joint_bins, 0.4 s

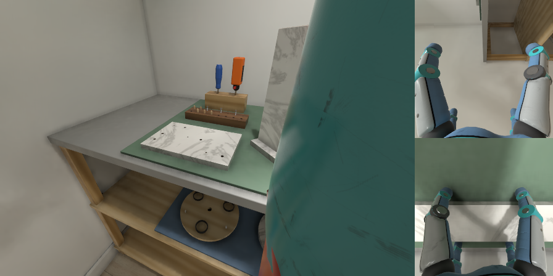R joints -13 99 -59 51 -22 50 142, 73 -835 20, 0 -2 -100, 81 -59 1, 126, tips 0 -74 123, 74 0 123, 0 73 123, -73 0 123. L joints 4 26 -46 91 14 17 52, 416 70 -17, 70 -72 2, -49 -50 -71, 126, tips 0 86 115, 86 0 115, 0 -86 115, -86 0 115. Torso joints 491. Base. Head -59 30. Camera 122 -77 269, 44 -74 -50, -86 -51 0

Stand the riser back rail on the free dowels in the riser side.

126 130 128 131 130 127 128 255 128 133 128 125 128 128 128 124 128 131 128 128 128 128 128 128 128 128 128 255 128 128 128 128 128 128 128 128 128 128 128 128 128 128 128 128 128 128
